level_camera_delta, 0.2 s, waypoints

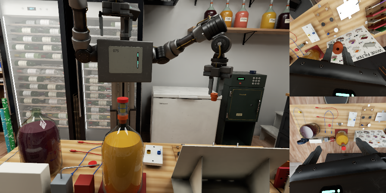R -128 -77 789, 0 100 0, 98 0 20, 110. L 324 165 752, 0 100 0, 77 0 -63, 30. Base. Camera 572, 1 25 97, 100 -3 0

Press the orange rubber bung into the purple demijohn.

R500500500 L500500500500500500490 B499500499
